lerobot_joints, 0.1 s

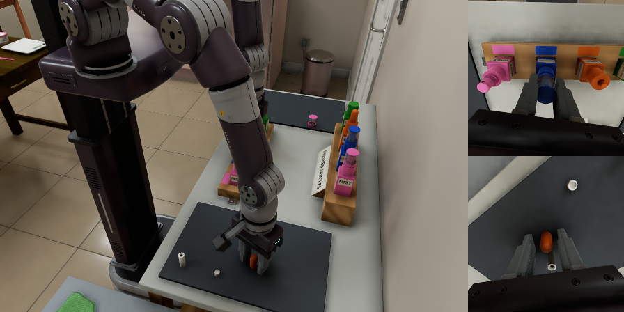R joints 24 56 41 59 0 24 -89, 449 -361 24, -1 0 -100, -91 41 1, 37. L joints -39 47 18 102 -1 12 29, 348 -42 110, 0 0 -100, 18 98 0, 27. Torso joints 884. Base. Camera 524 -780 646, -22 75 -62, 96 29 1
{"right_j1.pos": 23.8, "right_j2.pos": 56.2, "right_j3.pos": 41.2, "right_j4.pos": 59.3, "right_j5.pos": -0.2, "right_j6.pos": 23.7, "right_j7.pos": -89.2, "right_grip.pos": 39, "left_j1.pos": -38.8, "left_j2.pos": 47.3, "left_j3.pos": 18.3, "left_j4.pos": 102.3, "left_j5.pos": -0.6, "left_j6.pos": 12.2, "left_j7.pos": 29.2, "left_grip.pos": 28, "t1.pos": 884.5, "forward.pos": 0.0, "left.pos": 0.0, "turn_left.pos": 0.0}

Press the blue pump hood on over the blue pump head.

{"right_j1.pos": 23.8, "right_j2.pos": 57.0, "right_j3.pos": 41.0, "right_j4.pos": 58.7, "right_j5.pos": -0.2, "right_j6.pos": 23.6, "right_j7.pos": -89.2, "right_grip.pos": 39, "left_j1.pos": -38.7, "left_j2.pos": 49.1, "left_j3.pos": 18.8, "left_j4.pos": 101.0, "left_j5.pos": -0.6, "left_j6.pos": 11.0, "left_j7.pos": 29.0, "left_grip.pos": 19, "t1.pos": 884.4, "forward.pos": 0.1, "left.pos": 0.0, "turn_left.pos": 0.0}
